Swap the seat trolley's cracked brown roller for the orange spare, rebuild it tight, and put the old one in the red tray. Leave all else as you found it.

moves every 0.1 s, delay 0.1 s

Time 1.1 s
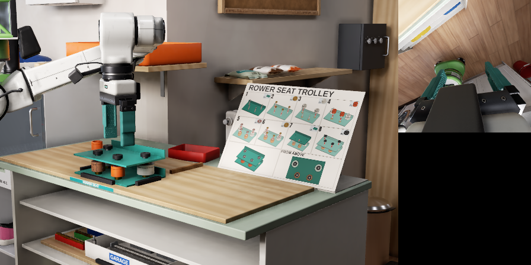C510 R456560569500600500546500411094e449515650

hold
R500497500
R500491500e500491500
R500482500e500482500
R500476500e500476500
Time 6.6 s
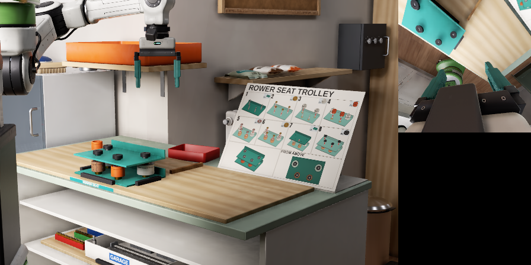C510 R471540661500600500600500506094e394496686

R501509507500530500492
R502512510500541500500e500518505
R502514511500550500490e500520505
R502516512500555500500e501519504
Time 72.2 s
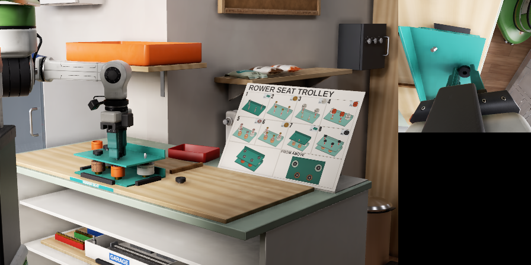C510 R441591672500600500459500409027e360529686

R500498500500443500500
R500498500500443500500e500502500
R500497500500443500500
R500497500500443500500
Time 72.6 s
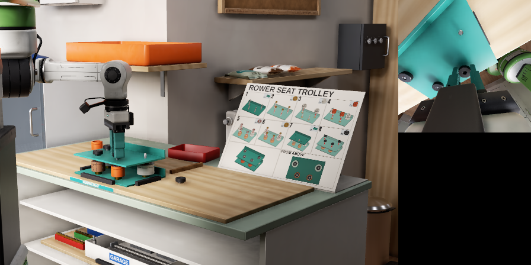C510 R441591672500600500547500412027e360530686

R500497500500443500500e500502500
R500497500500443500500
R500497500500444500500
R500497500500444500500
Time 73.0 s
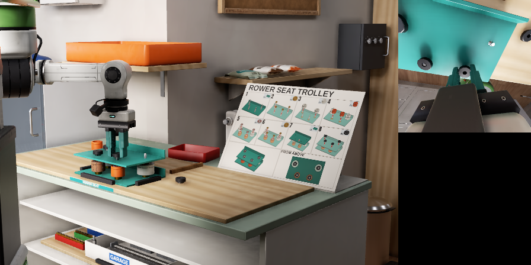C510 R441591672500600500594500465027e360532686

R500497500500443500500e500504499
R500500500500447500500
R500500499500466500500
R500501499500487500500
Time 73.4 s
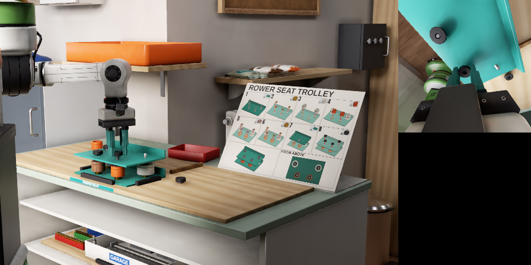C510 R441590672500600500591500542027e360534686

R500499500
R500499500500500500500
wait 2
R500497500500501500500e499494501
R500494500500502500500
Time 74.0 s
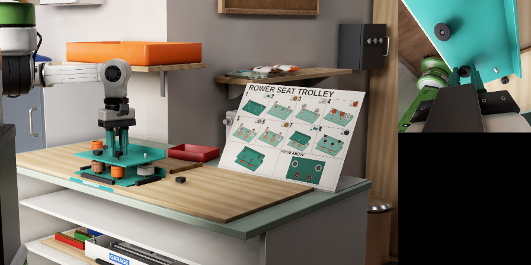C510 R441590672500600500585500553027e360535686

R500493500500505500500
R500493499500508500500
R500494499500510500500
R502494499500512500500
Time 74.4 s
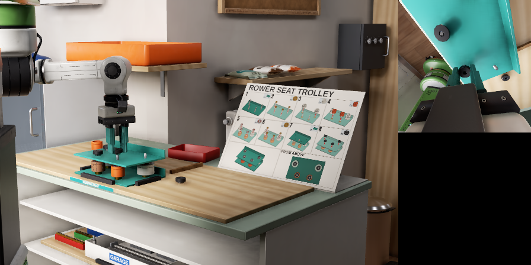C510 R441587672500600500588500547027e360532686

R508494496500520500500
R516494492500529500500
R525495487500541500500e531493508
R533495483500550500500e540493509
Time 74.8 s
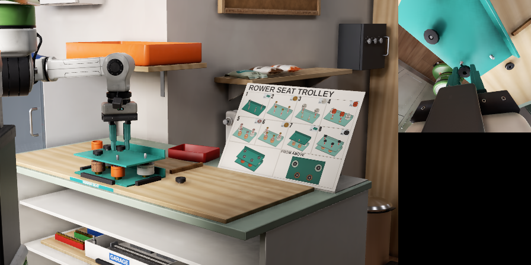C510 R445585670500600500598500520027e364531687

R537497480500554500500e543495509
R537499479500555500500e546499506
R537500480500555499500e546499503
R537501481500556499500e544497501
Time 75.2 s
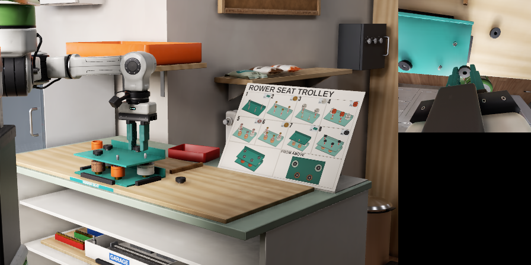C510 R457584664500600500590500456027e382529691

R534508482500555500500e539502500
R530513484500555500500e535504498
R519527490500553499500e522512497
R509538495500550499500
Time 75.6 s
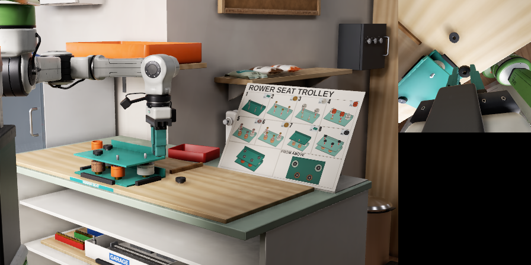C510 R473587655499600500522500402027e399529690

R503542498500543499500
R501539499501535500500
R500527500501521500500
R500514500500509500513
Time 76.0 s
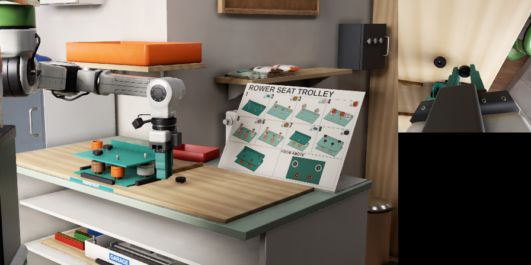C510 R476601654500600500465500406027e402538689

R499505500
hold
R500500500500500500500
hold
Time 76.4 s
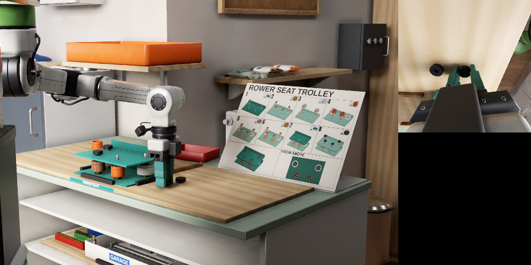C510 R476607654500600500453500412032e402540689

hold
hold
hold
R500492500500502500500e500493501
R500483500500504500500e500486502
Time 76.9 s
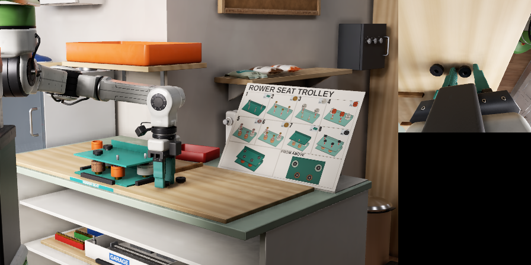C510 R476607654500600500453500412040e402540689

R500468500500512500500e499479503
R498457501500521500500e497474503
R491455505500527500500e490471503
R482463511500530500500
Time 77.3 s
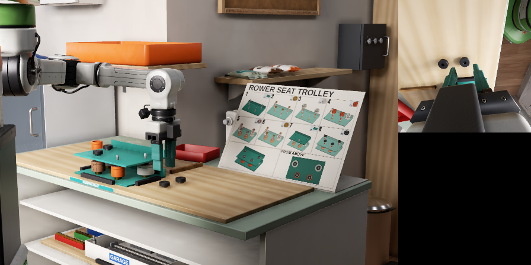C510 R475593654500600500435500424040e401532690

R468477521500532500500
R456488529500532500503
R448496534500532500500e436497496
R446499535500533500500e434497491
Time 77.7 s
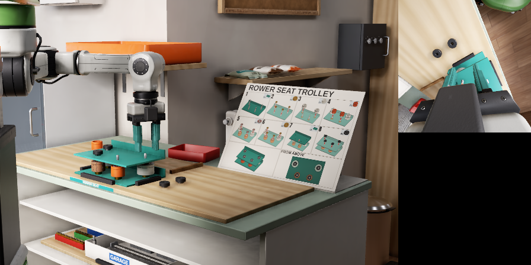C510 R460584664500600500408500461040e386525691

R446500535500533501500e436499487
R447501534500532501500e440500483
R449503533500531500500e445501480
R452504531500529500500e450501480
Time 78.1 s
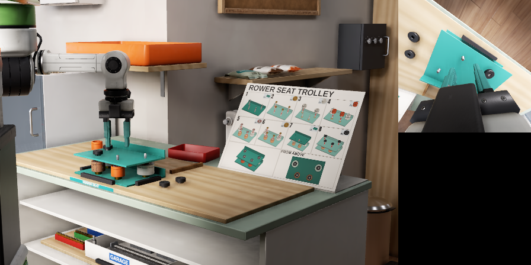C510 R438584678500600500400500506043e359525686

R464505523500523500500
R478506514500515500500
R490506506
R497505502
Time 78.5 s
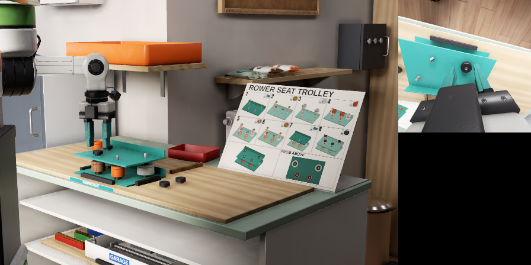C510 R426587687501600499406501533043e343526679

R500508500501500501500
R501511500
R500511500500500500500
R500508500
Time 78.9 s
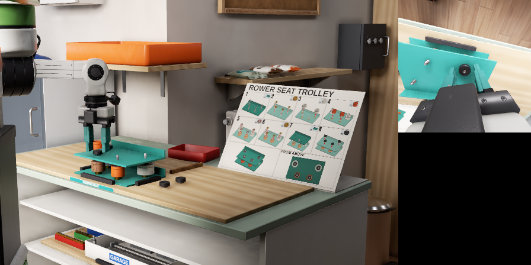C510 R425591687500600500406500535043e343528679

R500504500
hold
hold
R500500500500500500497
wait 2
R500500500500500500493
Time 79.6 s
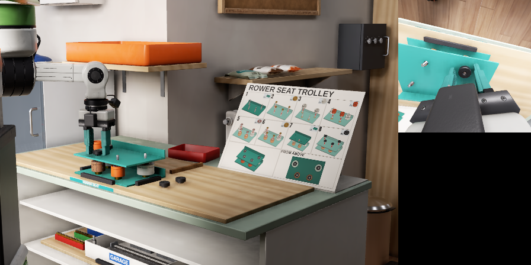C510 R425592687500600500406500535043e343529679

hold
hold
R500499499500500500479
hold
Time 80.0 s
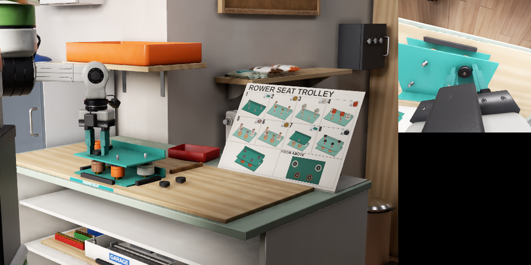C510 R425592687500600500406500535031e343530679

hold
hold
R500499500500496500500
R500499500500477500500e500499500
R500499500500456500500
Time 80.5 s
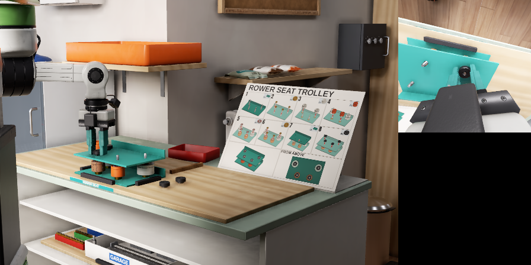C510 R425592687500600500406500533027e343530679

R500499500500445500500
R500499500500443500500e501502500
R500499500500443500500
R500499500500443500500
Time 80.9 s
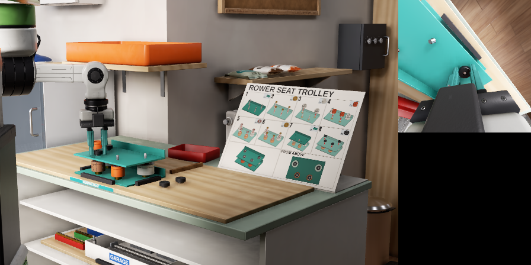C510 R425592687500600500407500464027e343531678

R500499500500442500500e502505500
R500499500500442500500
R500499500500443500500
R500499500500443500500e501504500
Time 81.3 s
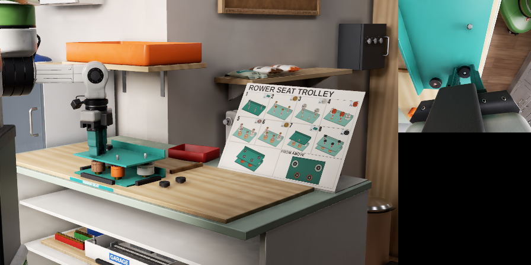C510 R425592687500600500464500407027e343533678

R500499500500442500500
R500499500500442500500
R500499500499443500500e499506499
R500499500500443500500
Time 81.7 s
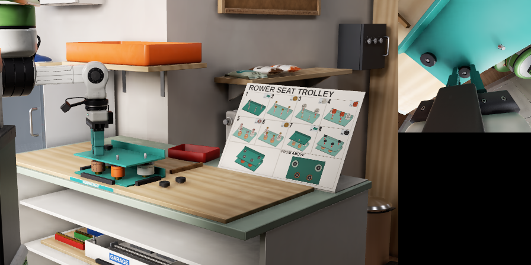C510 R425592687500600500535500406027e343536678

R500499500500442500500
R500499500500442500500e499507499
R500499500500443500500
R500499500500443500500e500507499
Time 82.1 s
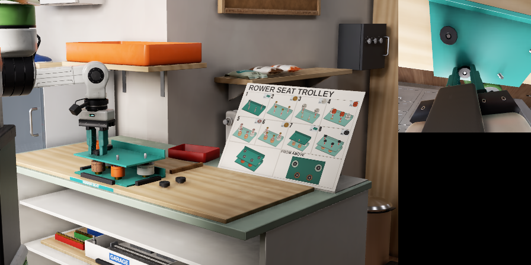C510 R425592687500600500596500472027e343539678

R500499500500443499500
R500499500500442499500e500508498
R500499500500442500500
R500499500500443500500
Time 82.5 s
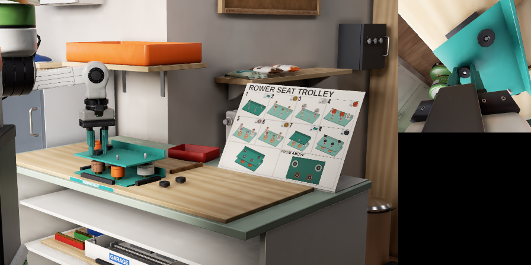C510 R425592687500600500591500542027e344542677

R500499500500443499500e501509498
R500499500500446500510
R500499500500465500508
hold
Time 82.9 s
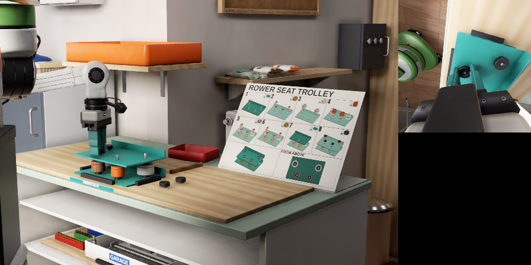C510 R425592687500600500522500597027e344546677

hold
hold
hold
R500500499500504500500
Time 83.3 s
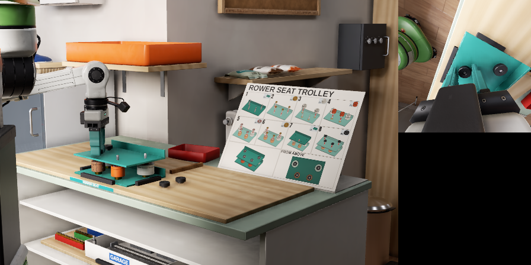C510 R425592687500600500511500599035e344547676

R500500499500523500500
R500500500500545500500e497491501
R500500500500556500500
R500499500500558500500e498488502
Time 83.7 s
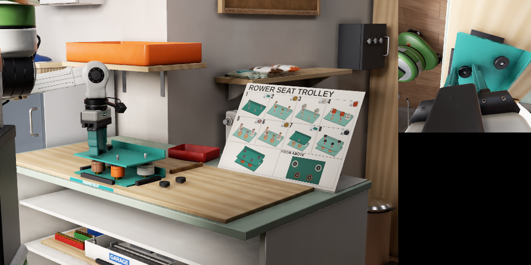C510 R425592687500600500542500591035e344545677

R500499499500559500500
R500499500500559500500e497490501
R500500500500559500500
R500500500500558500500e498490501
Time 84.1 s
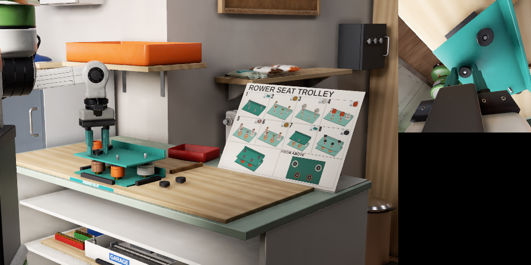C510 R425592687500600500596500529035e343541677

R500500500500558500500
R500499500500559500500
R500499500500559500500e500492501
R500500500500559500500
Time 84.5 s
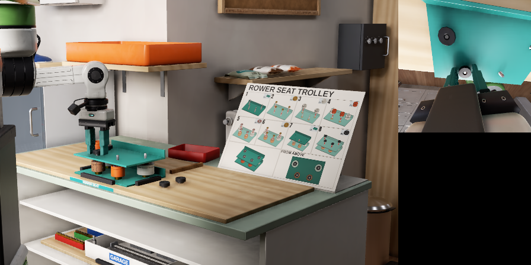C510 R425592687500600500585500448035e343538678

R500500500500559500500e500491501
R500500499500559500500
R500499499500558500500
R500499500500558500500e500492501
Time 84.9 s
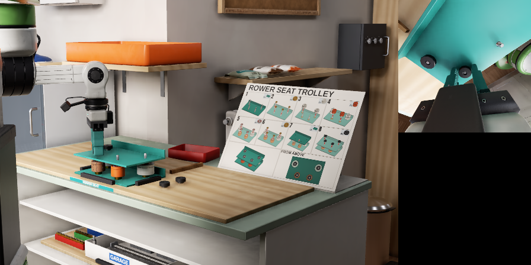C510 R425592687500600500517500402035e343534678

R500499500500559500500
R500500500500559500500
R500500500500559500500e501494501
R500500500500558500500
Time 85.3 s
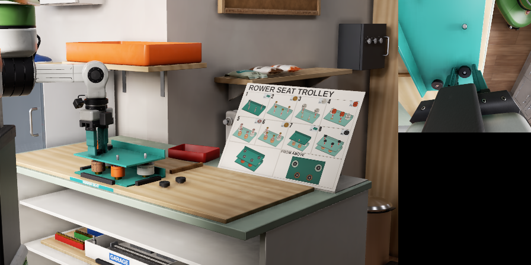C510 R425592687500600500438500422035e343532678

R500499500500558500500e499495500
R500499500500559499500
R500500500500559499500e500493500
R500501499500559500500
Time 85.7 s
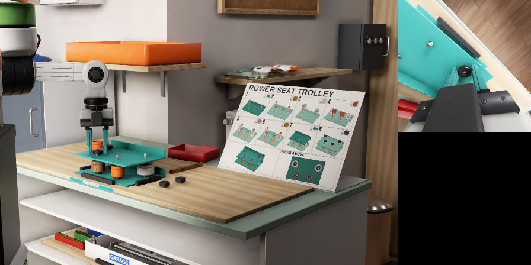C510 R425592687500600500400500494035e343530678

R500499500501559500500
R500499500500555500480e499495500
R500500500500535500500
hold
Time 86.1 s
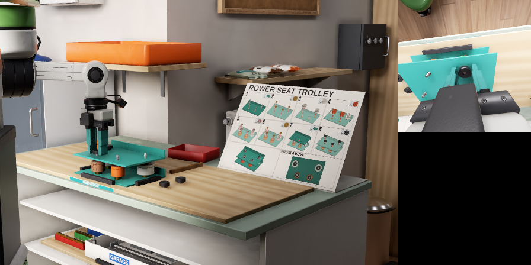C510 R425592687500600500422500563035e343528679

R500500499500502500500
R500499500
hold
hold
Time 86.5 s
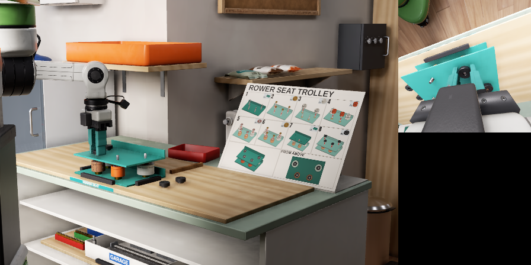C510 R425592687500600500437500578027e343527679

hold
R500499500500476500500
R500499500500453500500
R500499500500442500500e501503500
R500499500500442500500
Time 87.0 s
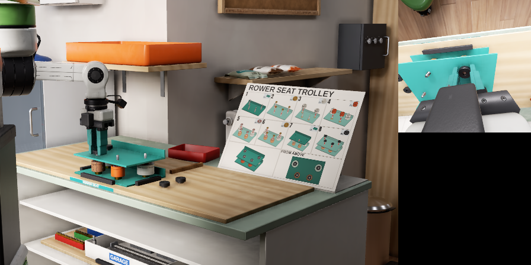C510 R425592687500600500422500562027e343529679

R500499500500441500500
R500499500500441500500e500502500
R500499500500441500500
R500499500500442500500
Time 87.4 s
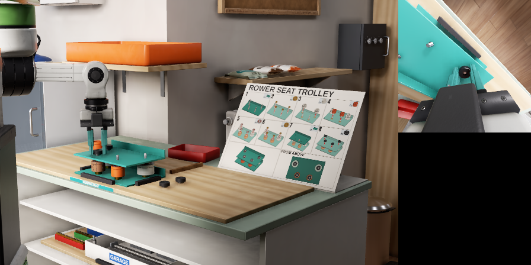C510 R425592687500600500401500483027e343530679

R500499500500441500500e498505499
R500499500500441500500
R500499500500441500500
R500499500500441500500e499506499
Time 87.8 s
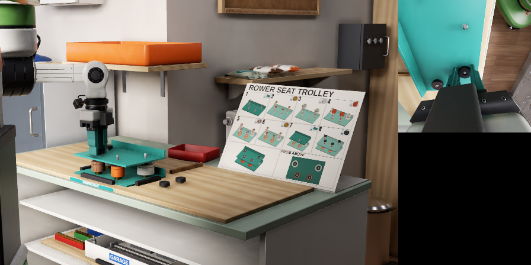C510 R425592687500600500456500410027e343532678

R500499500500441500500
R500499500500442500500e501503500
R500499500500442500500
R500499500500441500500
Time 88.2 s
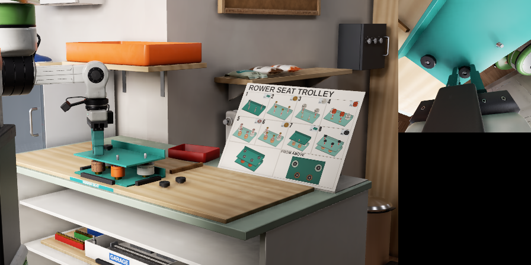C510 R425592687500600500529500404027e343535678

R500499500500441500500e499506499
R500499499500441500500
R500499499500441500500
R500499499500441500500e500507499
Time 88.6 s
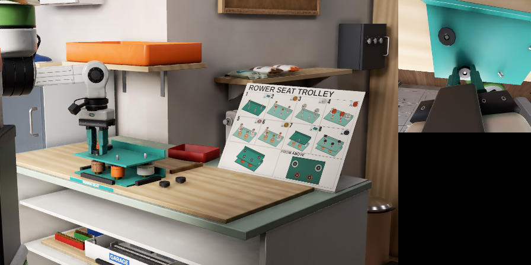C510 R425592687500600500595500468027e343538678

R500499499500442500500
R500499499500442500500e500507499
R500499499500441500500
R500499499500441500500e502509499
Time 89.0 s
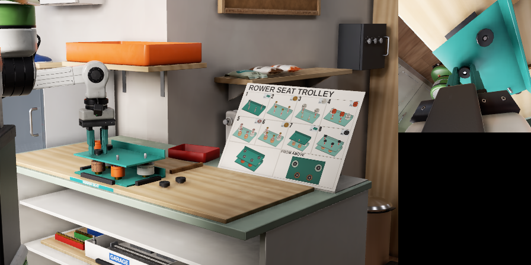C510 R425592687500600500587500549027e343541677

R500499499500441500500
R500499500500445500510e500510498
R500499500500465500508
R500499500500486500500
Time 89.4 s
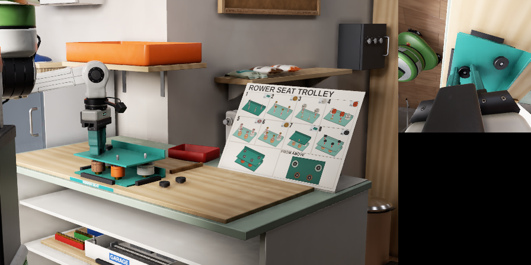C510 R425592687500600500523500597027e344545677

hold
hold
hold
R500500500500504500500
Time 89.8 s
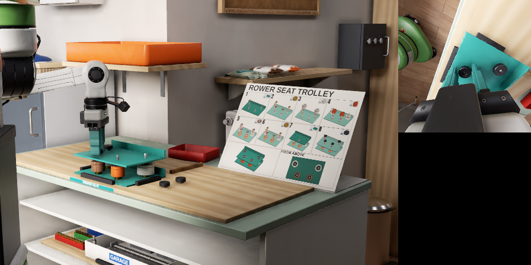C510 R425592687500600500510500599035e344546677

R500500499500524500500
R500500499500545500500e497491501
R500499500500556500500
R500499500500558500500e499488502
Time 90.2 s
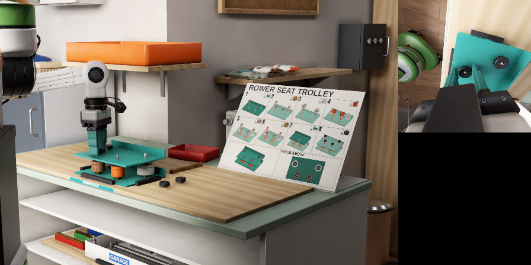C510 R425592687500600500542500591035e344544677

R500500500500559500500
R500500500500559500500e498491501
R500500500500559500500
R501499500500559500500e500489502
